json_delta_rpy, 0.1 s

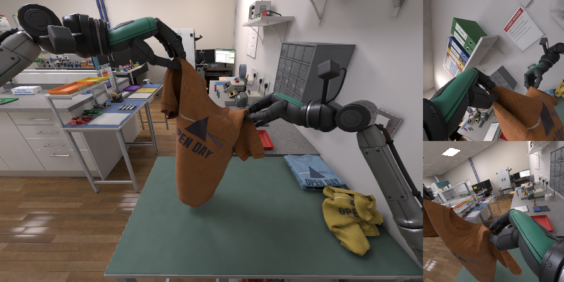R 523 -97 1265, 17 85 -49, 97 -7 22, 0, tips 15 45 122, 23 57 126, 5 55 125, -12 50 122, -28 52 109. L 526 77 1394, 37 -62 -69, -28 64 -72, 0, tips 17 -46 121, 20 -60 126, 5 -57 125, -12 -53 121, -28 -55 109. Base. Head 0 30. Camera 102 0 1448, 85 0 -52, 0 -100 0

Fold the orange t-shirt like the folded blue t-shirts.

{"right": {"position": {"x": 5.5, "y": -4.4, "z": 5.0}, "rotation": {"roll": -1.9, "pitch": -1.5, "yaw": -2.1}}, "left": {"position": {"x": 4.6, "y": 1.9, "z": -1.6}, "rotation": {"roll": 0.0, "pitch": 0.2, "yaw": 1.7}}}
